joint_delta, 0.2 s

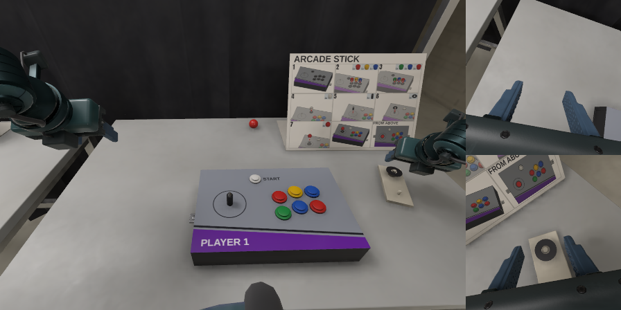R joints 73 64 -80 97 -132 62 60, 589 -395 71, 62 -19 -76, -30 -95 -1, 60. L joints 70 76 -52 133 -116 92 65, 436 329 200, 59 15 -79, 24 -97 0, 60. Torso joints 369. Base. Camera 113 10 456, 76 9 -65, 11 -99 0

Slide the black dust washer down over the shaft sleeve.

R491493498487492488502500 L500499500499500500500500 B500500500
